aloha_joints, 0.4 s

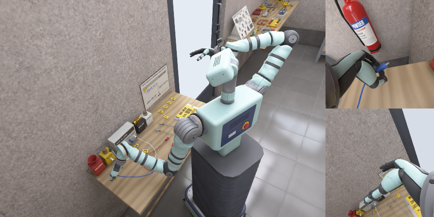R joints 10 136 40 138 -102 25 -22, 308 -52 591, 23 95 -23, 95 -27 -16, 81, tips 13 -10 103, 18 89 104, 3 90 105. L joints 3 16 48 110 24 -128 131, 232 631 104, 32 17 -93, 68 -73 10, 3, tips 15 -29 90, 15 -51 91, 6 -38 53. Torso joints 385. Base. Camera -518 622 1186, 66 -33 -67, -54 -83 -11
[0.056, 0.286, 0.834, 1.911, 0.415, -2.228, 2.290, 0.04, 0.015, -0.029, 0.090, 0.015, -0.051, 0.091, 0.006, -0.038, 0.053, 0.173, 2.373, 0.692, 2.411, -1.782, 0.439, -0.390, 1.00, 0.013, -0.010, 0.103, 0.018, 0.089, 0.104, 0.003, 0.090, 0.105, 0.385, 0.000, 0.000, 0.000]

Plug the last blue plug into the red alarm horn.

[0.007, 0.443, 0.702, 1.680, 0.501, -1.904, 2.114, 0.00, 0.016, -0.035, 0.087, 0.016, -0.044, 0.088, 0.006, -0.038, 0.053, 0.173, 2.373, 0.692, 2.412, -1.783, 0.439, -0.388, 1.00, 0.013, -0.010, 0.103, 0.018, 0.089, 0.104, 0.003, 0.090, 0.105, 0.385, 0.000, 0.000, -0.001]
